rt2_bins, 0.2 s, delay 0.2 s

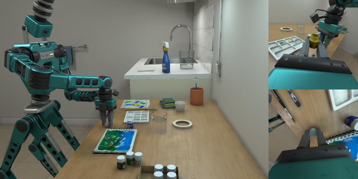R 491 -212 22, 0 0 -100, 98 -22 0, 27. L 482 -92 81, 63 -78 0, -78 -63 0, 28. Camera 796 -1256 451, -15 96 -24, 99 14 -5

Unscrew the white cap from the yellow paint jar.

0 128 128 127 128 128 127 255 128 128 128 128 128 128 254
